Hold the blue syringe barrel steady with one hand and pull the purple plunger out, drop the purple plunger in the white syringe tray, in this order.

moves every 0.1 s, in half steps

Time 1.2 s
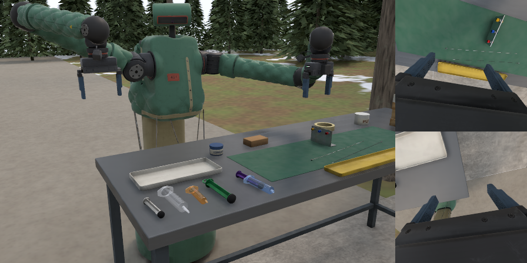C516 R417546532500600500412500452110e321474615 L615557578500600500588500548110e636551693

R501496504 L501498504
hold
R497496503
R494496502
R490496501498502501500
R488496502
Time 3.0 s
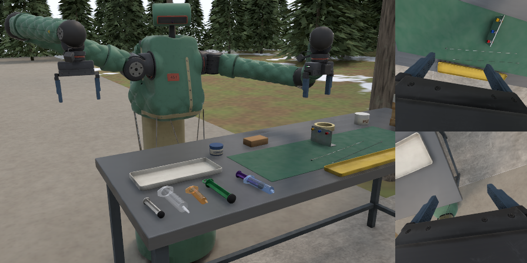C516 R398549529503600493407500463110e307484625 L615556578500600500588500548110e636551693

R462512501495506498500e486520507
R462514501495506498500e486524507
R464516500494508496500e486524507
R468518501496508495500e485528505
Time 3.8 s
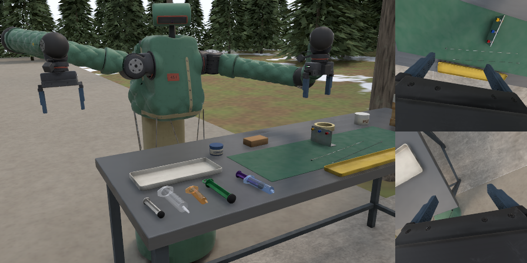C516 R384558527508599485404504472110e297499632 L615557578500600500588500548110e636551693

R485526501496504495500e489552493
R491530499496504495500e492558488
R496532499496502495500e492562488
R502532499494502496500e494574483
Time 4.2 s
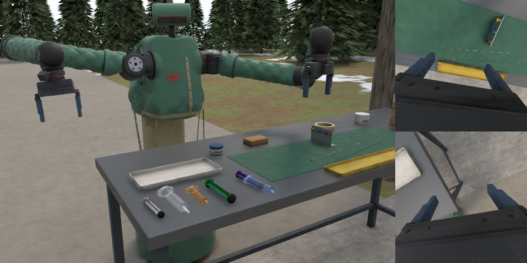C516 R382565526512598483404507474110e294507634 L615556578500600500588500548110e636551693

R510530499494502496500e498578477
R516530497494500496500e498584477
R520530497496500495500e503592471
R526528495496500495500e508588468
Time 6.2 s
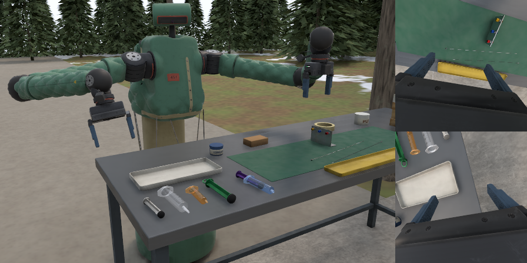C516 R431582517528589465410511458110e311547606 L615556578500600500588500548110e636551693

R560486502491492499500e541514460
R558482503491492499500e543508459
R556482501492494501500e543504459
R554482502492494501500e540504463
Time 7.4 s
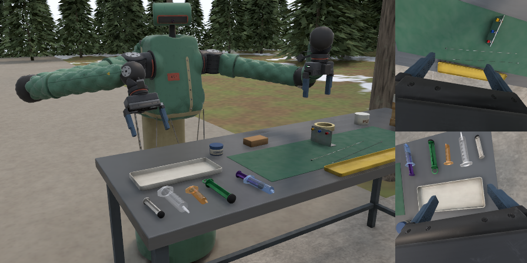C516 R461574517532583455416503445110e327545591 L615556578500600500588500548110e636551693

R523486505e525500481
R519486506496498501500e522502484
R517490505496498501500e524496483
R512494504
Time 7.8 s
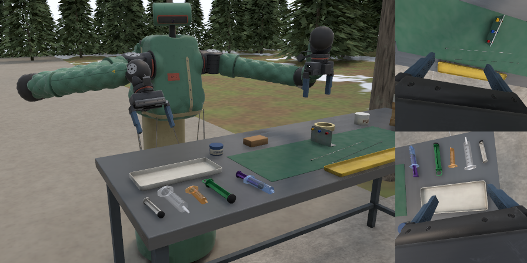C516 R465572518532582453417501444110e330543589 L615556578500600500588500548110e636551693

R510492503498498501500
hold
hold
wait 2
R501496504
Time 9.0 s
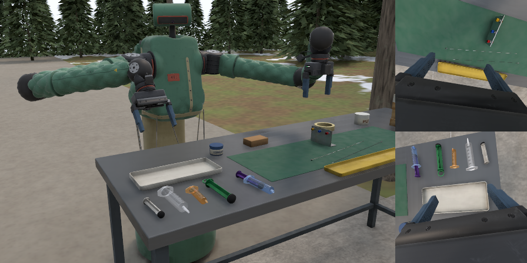C516 R466571518533582453418500443110e331543588 L615556578500600500588500548110e636551693

R503496503 L497498497500504500500
R508496504 L492498490497512499500e494484483
R513496502 L484498480497520499500e493470479
R520496501 L477498472497528497500e491460476
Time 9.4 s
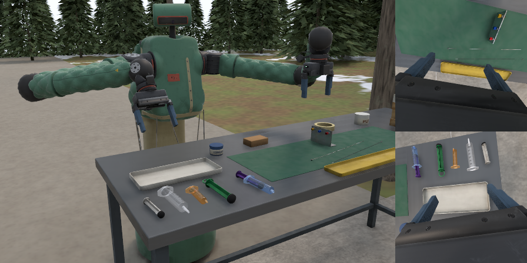C516 R467571518533582453418500443110e332543587 L614557576501600500591499540110e636548692

R523496500 L472498463497536497500e487452471
R528500501 L469500460497538497500e484448467
R534498501e540508475 L469500460497538497500e486444467
R540498500 L469504460497538497500
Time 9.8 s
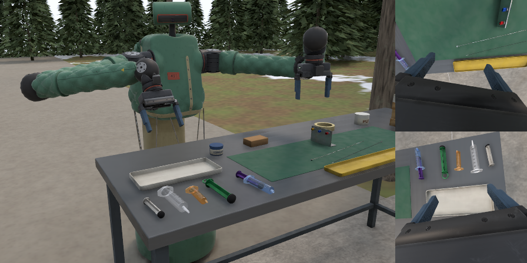C516 R473571517533582453418500443110e336543584 L607557567503600497599498515110e634536687

R543502502 L473504461497538497500
R546496498500500500495 L470502458497540497495
R544502499 L471506459496538495500
R545502501499500498489e533510480 L469506460496538495490e470482458
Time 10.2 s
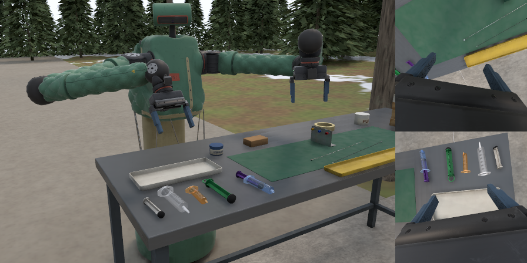C516 R482572516532582453418500443105e345545579 L601559558504600495599495487105e630535680

R545504501e546508475 L469504460496538495500e472480457
R543504502498500501494e553512475 L471504461498538494495
R545504501 L469508462498538494500
R544504499500500500493 L471508461498538494495
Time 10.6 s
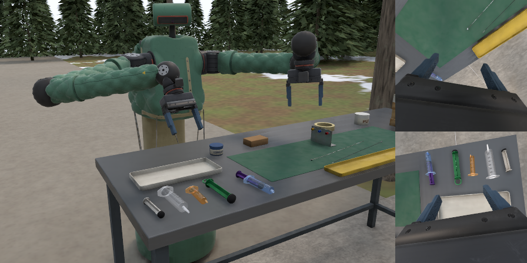C516 R491574516533582453418500443093e353546575 L595560548506599492591491460095e625531673

R545508501 L469512460498538494500
R544506499500500500494 L471510459498538494495
R544508499 L471510461497538492500
R542508500498500501494 L471512461497538492496
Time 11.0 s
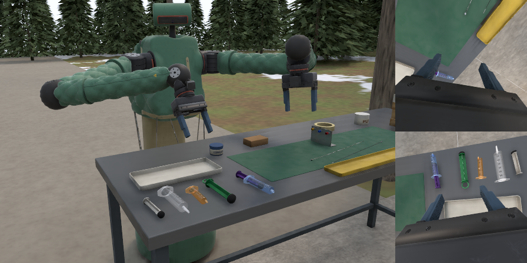C516 R501576515533582453418500443080e361548572 L588564539508599489575487436085e619531666

R540508500 L472512463499536492500
R543510502500500500494 L470512464500536494495
R542512500e550510484 L471512461500538494500
R542512500499500498494e546506486 L471514461499538492495
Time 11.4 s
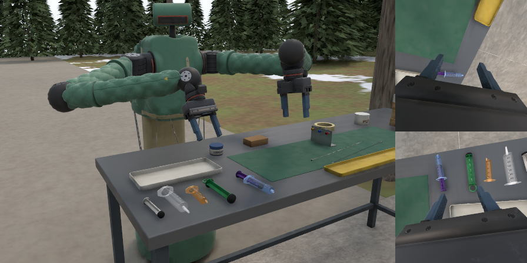C516 R510579515533582453418500443068e369550569 L582567530510599487554484418076e612532659

R540512500e548512487 L472514463499538492500e457502458
R540512500500500500494 L470514464499538492495
R540514500 L472514463499536492500
R540516500 L472518463499536492495
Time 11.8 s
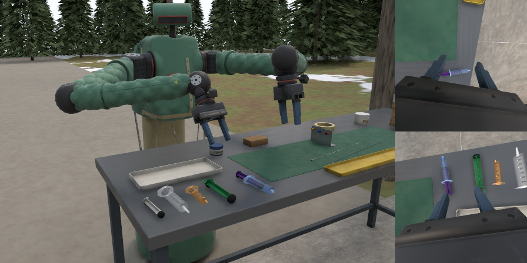C516 R518583514533582453418500443056e377551567 L576571522512598484529481406066e606531652

R540520500 L472518463499538490500
R539520501 L472518463500538489495
R537520502 L473518465500536489500
R534520501 L473520465500538489500
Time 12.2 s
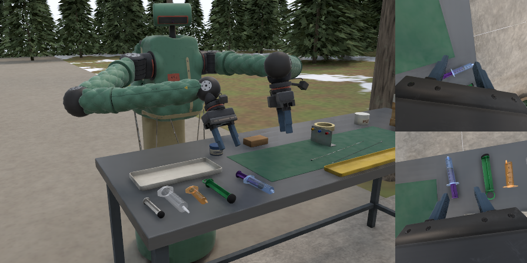C516 R526588513533582453418500443056e385554566 L570575513514597481500481402056e598532646

R530520502 L475522466501538491500
R528520501 L475522466501536491500e442512461
R524520502 L473524467500536489500e440510462
R520516501 L473524467500536489500
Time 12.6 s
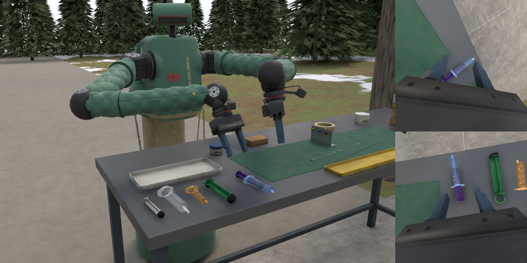C516 R532592513533582453418500443056e391557565 L565580506515597479476483405056e590533641

R515514501 L476526468500536489500
R515514501 L474528469502538489500
R513514502 L479530471502536489500
R511512502 L478530474502536489500
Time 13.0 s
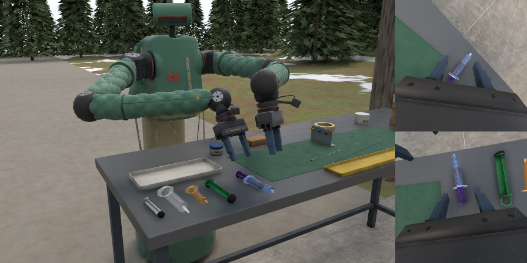C516 R535597512533582453418500443056e394559565 L559588498517596476447488416056e581535635

R510512503 L481530475500534489500
R508510504e519510500 L484528478500530489500
R506510504e515504499 L486530484500528489500
R505508502e519510500 L487528488501526491500
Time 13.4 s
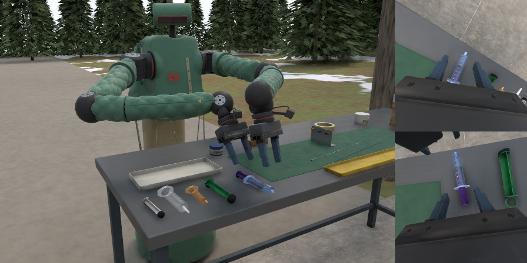C516 R537600512533582453418501443056e395559565 L556595492518595473428495431056e574539632

R505508502e517512500 L490526489501524491500
R505506502 L492524490501522491500
R503504503 L494524496502516493500
R501504504 L497518499
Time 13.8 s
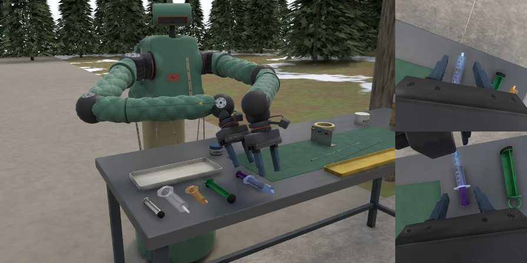C516 R537602512533582453418500443056e396560565 L554601489520594472418500443056e570542630

L496510501
R501498504
hold
hold
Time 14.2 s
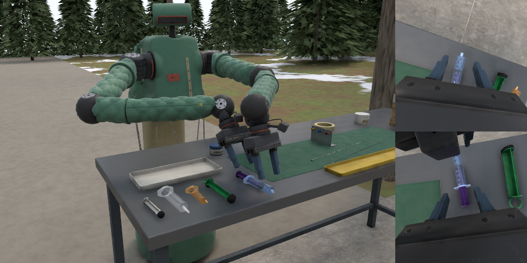C516 R537603512533582453418500443056e396560565 L553603489520594472418500443056e569543630

R497508503498502501500 L496508508
R495522504498502501489 L491522512499500503489
R496538506 L491538510
R499544503500500500494 L496542506500502500488e459532487
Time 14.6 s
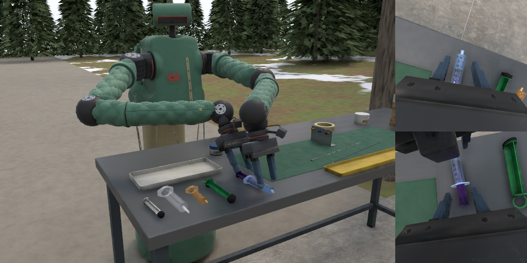C516 R537609513532582452417500444044e395563566 L552609490519594472418499443044e569545631

R499540503 L498540505e457526486
R499528503 L499528504
R501512504 L499512504
L500500506
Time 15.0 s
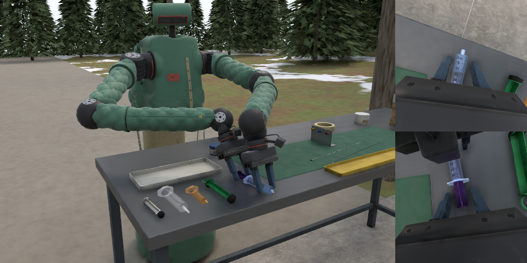C516 R537614513532582453417500444044e395566567 L552615490519594472417500444044e568548630

hold
R499496504498500501460 L501494504498500501460
R499496503498500501460 L499496503498500501460
R501496502500500500460 L499496504500500500460
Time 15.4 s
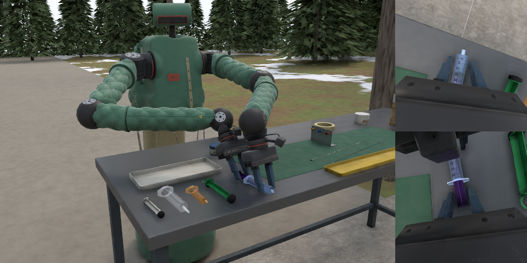C516 R536614513532582452417499444022e395566567 L552615490519594471417499444027e569548631

R501496502500500500468 L499496504500500500462
hold
hold
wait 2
R501490504505500502500 L499494504505500502500
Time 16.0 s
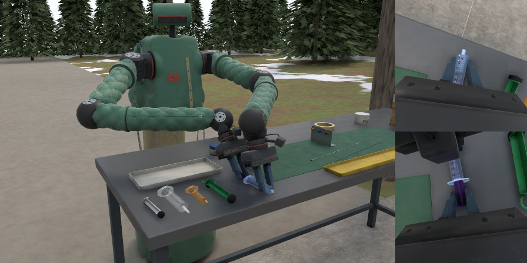C516 R536614513532582452417499444020e395566567 L552615490519594471417499444025e569548631

R503484501508500506500 L501492504509500507500
R503482501511500507500 L501492504512498509500
R501482504511500507500 L500492506509498507500
R494486513 L498492505506500504500
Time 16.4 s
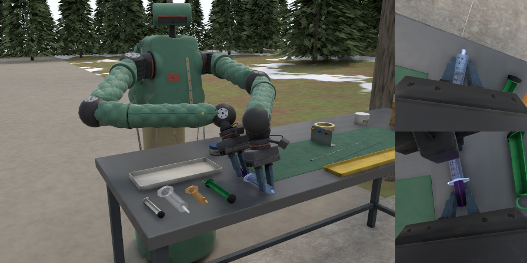C516 R537612512528586458417500444020e398563566 L552615490514597478417500444025e564548629

R487490524
R477492538e484502502
R473490548
R469490551
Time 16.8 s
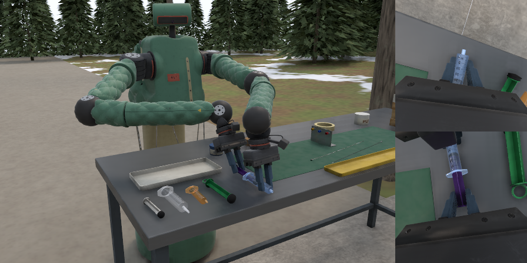C516 R533610517528586458417500444020e393563566 L551614491513597480417500444025e563548628

R469492551
R470492553 L507496502
R471492551
R475492543e482502504
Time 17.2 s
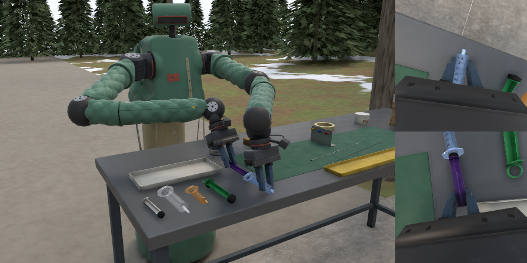C516 R526609527528586458417500444020e386563567 L552614490513597479417499443025e563548628

R484492527e492496501
R492494513e498502501
hold
R501498504
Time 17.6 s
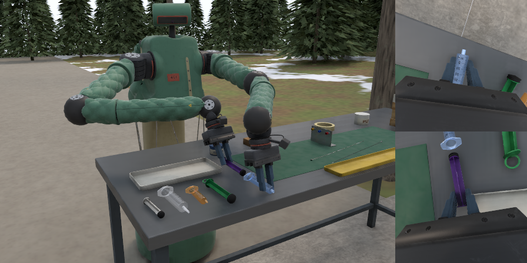C516 R524609531528587459417500444020e383562568 L552614490514597479418499443025e562548628

hold
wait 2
L500494506
L501492508
L501492508
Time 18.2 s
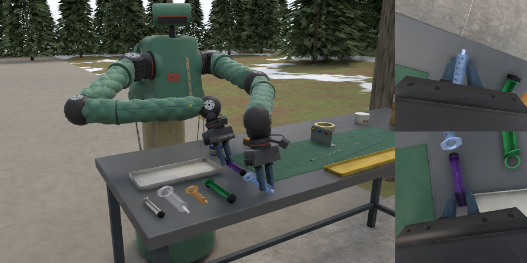C516 R524609531528587459417500444020e383562568 L552614490514597479418499443025e563548628

hold
hold
R492488503500496500500 L499496504497500499500
R486480503500490500500
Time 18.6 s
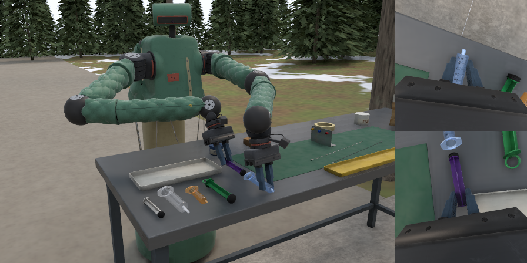C516 R524608531528587459418500443020e383562568 L552614490514597479417499444025e564548629

R475474502499480498500 L502496506495500498500
R466474501499472498500 L500496506492500496500
R458476500499466496500 L500498506492500494500
R454480502501464496500 L499500504494500494500
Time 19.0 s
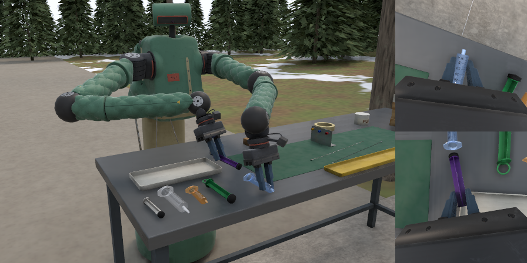C516 R517603531537586465430500429020e372559570 L552614491517595474417499443025e568548630

R449486501501464496500 L501500504494500496500
R449488501499464496500e441488519 L499498503495500498500
R448490502499464496500
R449492501499464498500 L499496504
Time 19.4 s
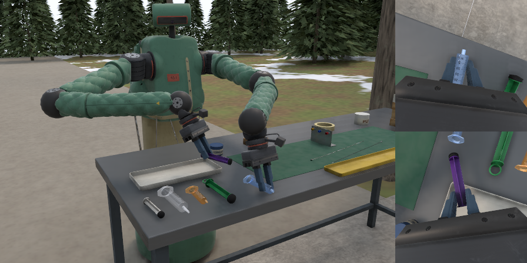C516 R506601530547585475451502413020e358556574 L552615491519594472417499444025e569549631

R448498502499464498500
R449500501499464496500
R448504502499464496500
R448508502497464497500
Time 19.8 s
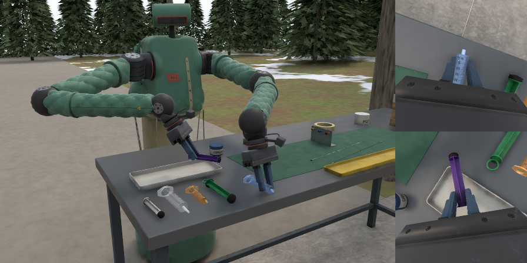C516 R495602530554583488476502403020e346555580 L552615491519594471417499444025e569549631

R453516504497464497500
R455522503497464497500
R463530503499468496500
R472536504499474498500
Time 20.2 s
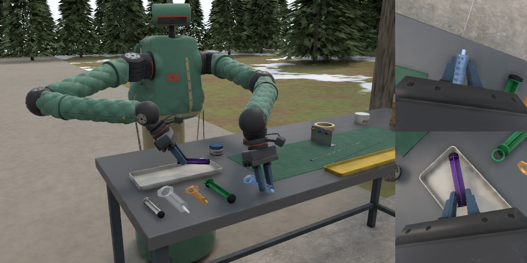C516 R485607530558582501501500400020e339557584 L552615491519594471417499444025e569549631

R486534503498486501500e506516500
R495528504498494501500e511510496
R499514504
R501502504
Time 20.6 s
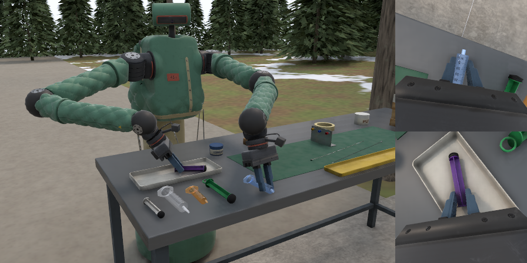C516 R483614530558582504508499400020e338558585 L552615491519594472417499444025e569548631

hold
hold
R501496502500500500523 L499494504500500500518
hold
hold
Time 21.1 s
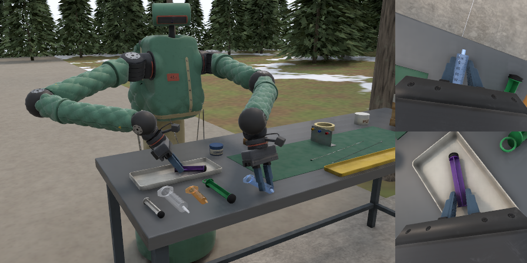C516 R483614530558581504508500400031e338558585 L552615491519594472417500444035e569548631

L501496504
hold
hold
R501490502 L499488504
R501476502 L499474504
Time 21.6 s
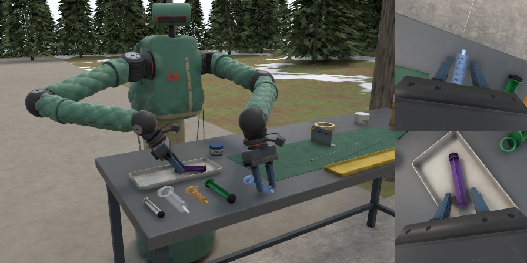C516 R483613530558582504508500400043e338558585 L552614491519594472417500444043e569548631

R501454502 L501452504
R501432502 L504432505
R494420500 L510422509e485468493
R483420493 L519422517e496466495
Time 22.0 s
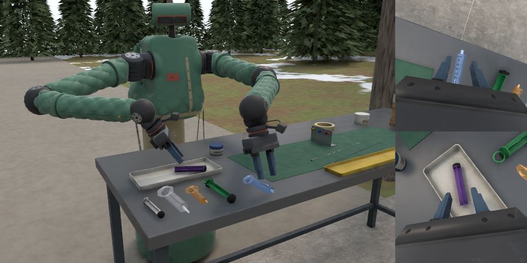C516 R483601530558582504508499400043e338555585 L552602491519594471417499444043e572542631

R476432485 L526432520
R475450483 L524448521
R480464486 L524464519
R483474489 L518476515
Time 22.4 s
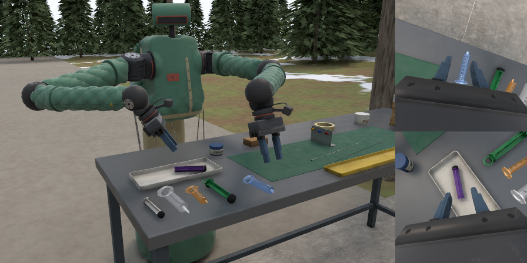C516 R478591526558582504508499400043e335551586 L557592495519594471417499444043e579536635

R487482494 L515482512
R494490500
hold
hold
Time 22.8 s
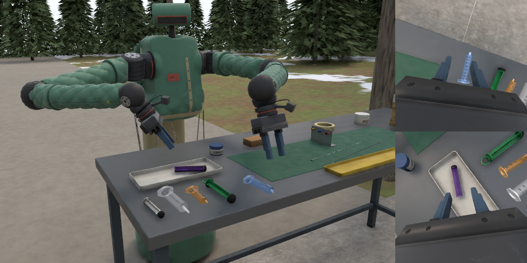C516 R476589525558582504508499400043e334551586 L559590496519594472417499444043e581535636

hold
hold
hold
hold
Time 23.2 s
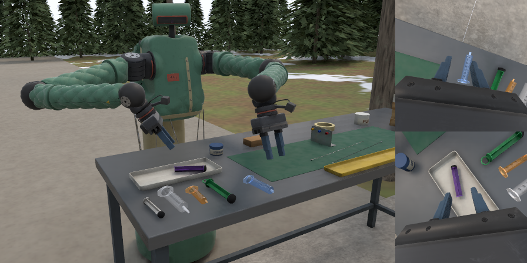C516 R476589525558582504508499400043e334551586 L559590496519594472417500444043e581535636

hold
hold
